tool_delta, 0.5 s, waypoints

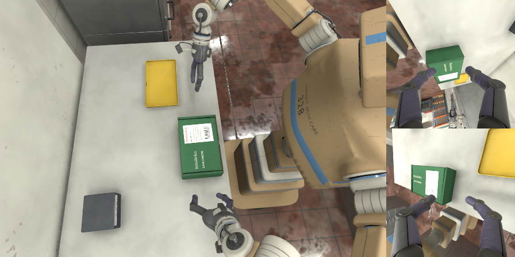R 12 686 465, -12 83 -55, -19 52 83, 61, tips 0 -39 146, 0 38 146. L 49 687 50, -23 83 51, -97 -21 -9, 60, tips 0 39 146, 0 -38 147. Base. Camera 867, 1 93 38, 100 -1 0

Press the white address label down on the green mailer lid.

done
